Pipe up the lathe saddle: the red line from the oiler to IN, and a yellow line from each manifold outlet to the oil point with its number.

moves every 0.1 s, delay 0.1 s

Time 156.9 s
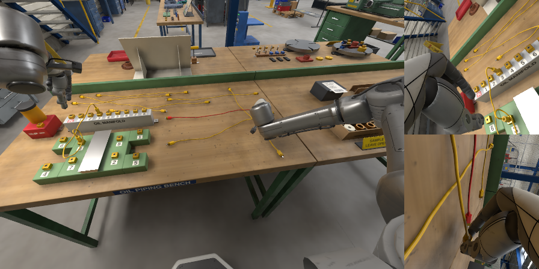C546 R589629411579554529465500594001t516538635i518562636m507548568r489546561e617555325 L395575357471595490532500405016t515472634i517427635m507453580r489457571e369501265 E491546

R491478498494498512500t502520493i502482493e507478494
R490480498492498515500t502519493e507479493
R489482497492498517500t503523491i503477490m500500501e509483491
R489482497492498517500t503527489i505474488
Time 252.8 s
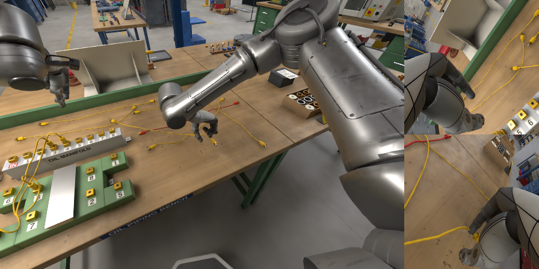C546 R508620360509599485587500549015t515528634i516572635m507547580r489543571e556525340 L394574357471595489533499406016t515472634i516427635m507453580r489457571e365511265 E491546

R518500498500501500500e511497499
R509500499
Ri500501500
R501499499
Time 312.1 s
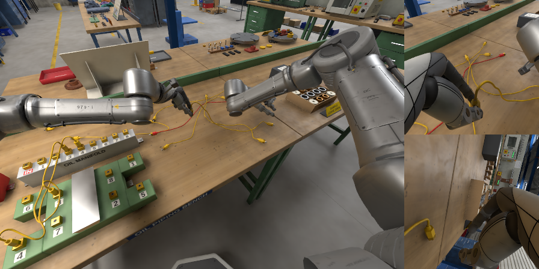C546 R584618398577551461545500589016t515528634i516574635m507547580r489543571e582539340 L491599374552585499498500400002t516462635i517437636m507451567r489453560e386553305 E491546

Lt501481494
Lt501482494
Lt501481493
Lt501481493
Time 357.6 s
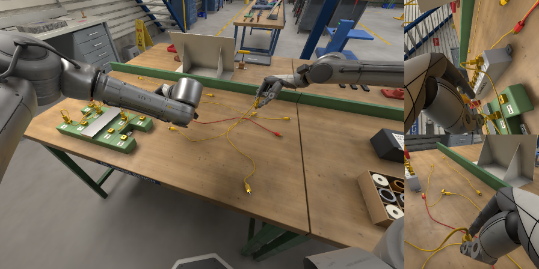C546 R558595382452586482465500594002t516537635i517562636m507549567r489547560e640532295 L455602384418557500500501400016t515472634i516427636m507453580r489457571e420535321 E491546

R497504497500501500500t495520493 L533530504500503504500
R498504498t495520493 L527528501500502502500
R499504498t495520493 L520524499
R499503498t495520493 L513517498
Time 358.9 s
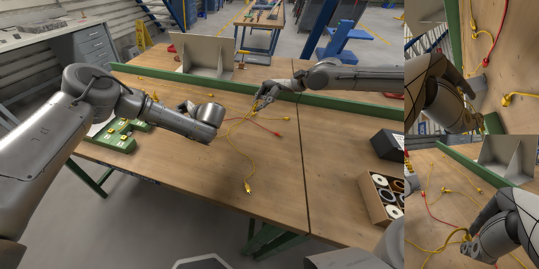C546 R558598382452586482466500594002t516537635i517562636m507549567r489547560e640533296 L471619386414551506493500400012t515469634i517430635m507453580r489457571e440551326 E491546

Rt495520493 L492517497500513499500t500493498i501507498m500500499r500500499e485501500
R499499498t495520493 L492519496500512499500t499505502i499495502m500500501r500500501
Rt495520493 L495518497500508500500m500500501
Rt495520493 L498518498500504500500
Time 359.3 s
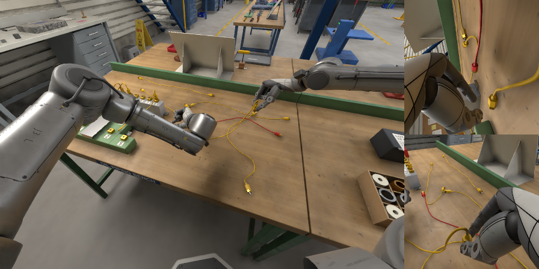C546 R558598382452586482466500594002t516537635i517562636m507549567r489547560e640533296 L469627385417552520476500403007t516466633i517433635m507453579r489457571e435551325 E491546

Rt495520493 L499518499i500498500
Rt495520493 L499514499
Rt495520493 L499509499
Rt495520493 L499503499
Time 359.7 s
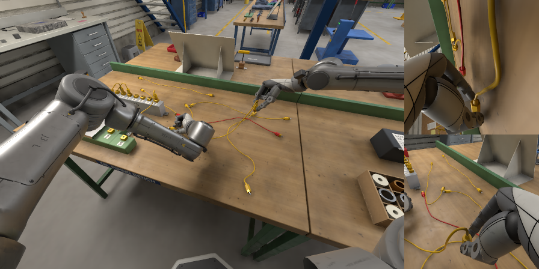C546 R558598382452586482466500594002t516537635i517562636m507549567r489547560e640533296 L469634385417551522474500403012t515470635i516430635m507453580r489457571e434556325 E491546

Rt495520493 Li500499500
Rt495520493
Rt495520493
Rt495520493 Lt500497499i500501500
Rt495520493 Lt501494500i500504501
Rt495520493
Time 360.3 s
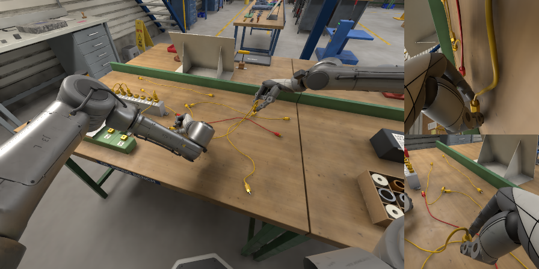C546 R558598382452586482466500594002t516537635i517562636m507549567r489547560e640533296 L469634386417551522474500403012t515470634i516430635m507453580r489457571e434557325 E491546

Rt495520493 Lt501494500i501506500
Rt495520493 L498503499t501492499i501509499
Rt495520493 Lt501491499i501510499
Rt495520493 Li502510499
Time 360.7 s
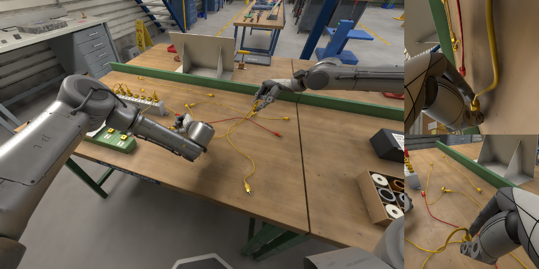C546 R558598382452586482466500594002t516537635i517562636m507549567r489547560e640533296 L469634386417551522474501403009t515468635i516432637m507453580r489457571e434557325 E491546

Rt495520493 Lt502491499i502511499
Rt495520493 Lt502490499
Rt495520493 Lt501490497i502512496
Rt495520493 Lt503479493i504521492m500500497r500500498
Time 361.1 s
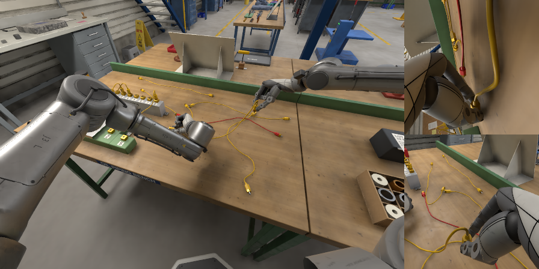C546 R558598382452586482466500594002t516537635i517562636m507549567r489547560e640533297 L469634386417551522474501403004t516465636i517437637m507453580r489457571e435557326 E491546

Rt495520493 Lt504469487i506530486r500500497
Rt495520493 Lt504468486i506532485m500500496r500500497
Rt495520493 Lt504469487i507533485m500500497r500500497
Rt495520493 Lt503469487i506532485m500500497r500500497
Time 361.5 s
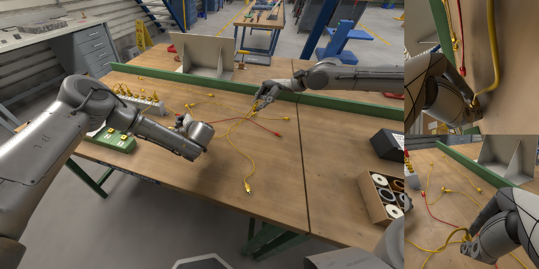C546 R558598382452586482466500594002t516537635i517562636m507549567r489547560e640533296 L469633386417551522474501403001t516463635i517438637m507453577r489456568e435557325 E491546

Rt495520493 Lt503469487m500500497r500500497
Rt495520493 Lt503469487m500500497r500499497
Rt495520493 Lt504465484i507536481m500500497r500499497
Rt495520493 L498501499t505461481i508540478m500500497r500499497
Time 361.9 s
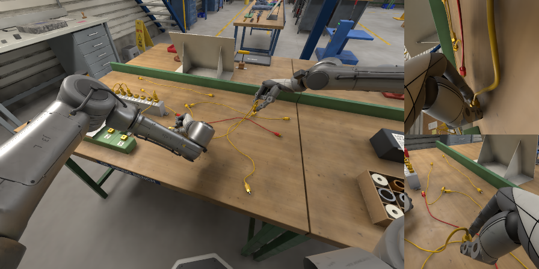C546 R558598382452586482466500594002t516537635i517562636m507549567r489547560e640533296 L469633386417551523474501403001t516463635i517439637m507453573r489456564e434557326 E491546

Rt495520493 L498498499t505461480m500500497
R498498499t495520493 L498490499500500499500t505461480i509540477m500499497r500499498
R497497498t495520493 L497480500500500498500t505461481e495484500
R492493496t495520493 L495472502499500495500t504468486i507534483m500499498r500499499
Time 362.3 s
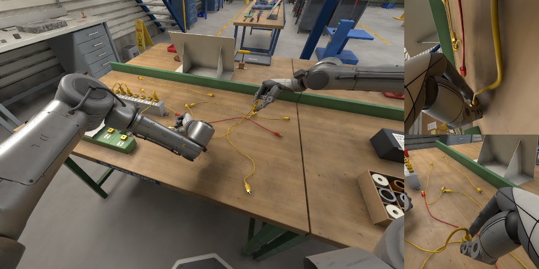C546 R558598382452586482466500594002t516537635i517562636m507549567r489547560e640533296 L469632386417552522474500403000t516462635i517439637m507452569r489455561e434556325 E491546

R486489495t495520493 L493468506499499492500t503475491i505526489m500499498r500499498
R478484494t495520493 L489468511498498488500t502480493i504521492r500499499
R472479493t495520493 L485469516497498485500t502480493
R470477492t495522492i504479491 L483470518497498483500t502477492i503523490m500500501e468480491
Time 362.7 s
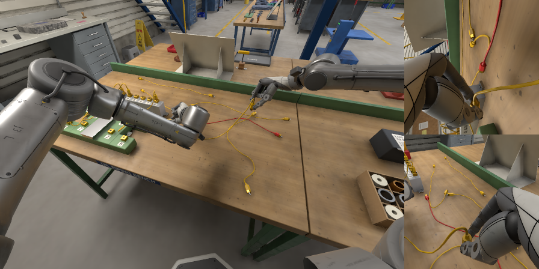C546 R552595381452586482466500594002t516537635i517562636m507549567r489547560e639532297 L466621389424561520475502403002t516463635i518439637m507451567r489453559e425547324 E491546

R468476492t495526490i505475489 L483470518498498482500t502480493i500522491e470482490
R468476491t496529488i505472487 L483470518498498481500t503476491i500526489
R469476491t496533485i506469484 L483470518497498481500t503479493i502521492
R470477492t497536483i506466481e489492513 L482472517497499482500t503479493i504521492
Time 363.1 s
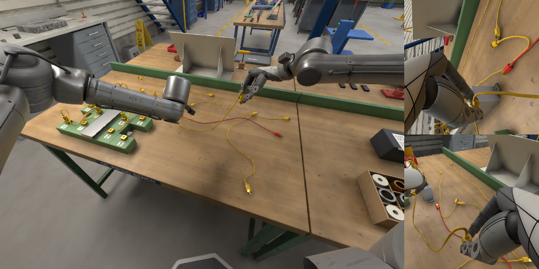C546 R539584378452586482466500594002t516537634i517561636m507549567r489547560e636529300 L460608397442580515479504402002t516463635i517439637m507451568r489453559e412538319 E491546

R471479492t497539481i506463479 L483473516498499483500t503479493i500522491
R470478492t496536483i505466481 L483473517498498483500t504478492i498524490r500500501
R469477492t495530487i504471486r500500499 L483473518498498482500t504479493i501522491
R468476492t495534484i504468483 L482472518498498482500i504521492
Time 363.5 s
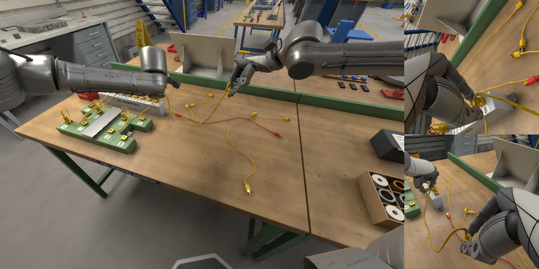C546 R527575375452586482466500594001t516538634i519561636m507549568r489547560e632527306 L455598405464593510483504402002t516463635i517439637m507451568r489453560e402535315 E491546

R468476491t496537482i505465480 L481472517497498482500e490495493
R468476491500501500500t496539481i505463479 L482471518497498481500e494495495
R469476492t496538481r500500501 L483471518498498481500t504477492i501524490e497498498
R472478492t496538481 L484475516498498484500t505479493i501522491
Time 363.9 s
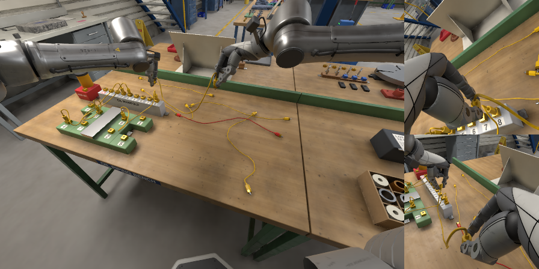C546 R513565371452586483467500594001t516538634i519561636m507549568r489547559e625523312 L448586413491599505487504401002t516463635i520439637m507451568r489453560e397532311 E491546

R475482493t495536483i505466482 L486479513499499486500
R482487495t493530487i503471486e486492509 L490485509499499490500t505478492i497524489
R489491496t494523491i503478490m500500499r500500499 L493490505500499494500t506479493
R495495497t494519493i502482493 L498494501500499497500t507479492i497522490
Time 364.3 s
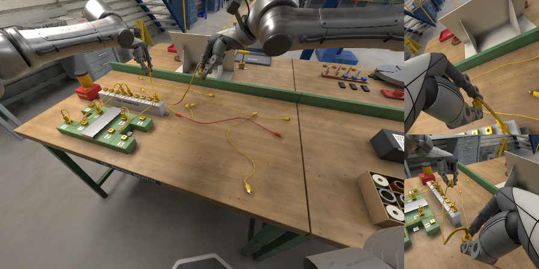C546 R503558369452586483467500594001t516538634i519562636m507549568r489547560e618519316 L443577419512599502490504401001t516462635i525440637m507451568r489453560e397532311 E491546

Rt494519493 Lt507479492i501521491
Rt495520493i504481493 Lt507478492i503519492
R501499499t495520493m500500501 Lt507478493i503519493
Rt495520493i502482493r500500501 Lt507478493
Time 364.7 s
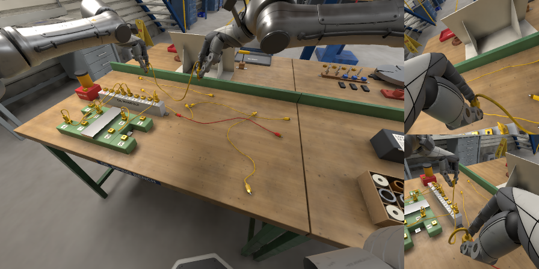C546 R502556369452586483467500594002t516537634i519562636m507549567r489547559e617518317 L443576420515599502490504401002t516463635i517439636m507451568r489453560e397532311 E491546

Rt495520493i500483493 Lt507479493
Rt495520493 Lt507480493i504522492
R501500499t494520493 Lt507480493
Rt494520493i501482493 Lt507480493
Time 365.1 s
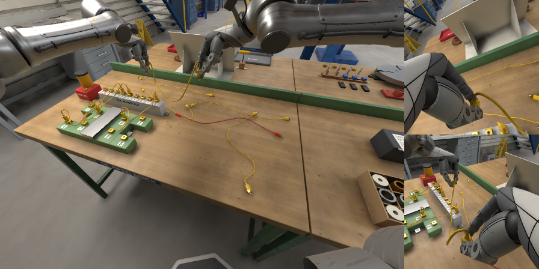C546 R502556369452586483467500594002t516537634i519562636m507549568r489547560e618518317 L443576420515599502490504401002t516462635i517438637m507451568r489453560e397532311 E491546

Rt495520493 Lt507480493
Rt494520493 Lt507480493
Rt495520493i504481493 Lt507480493
Rt495520493 Lt507480493
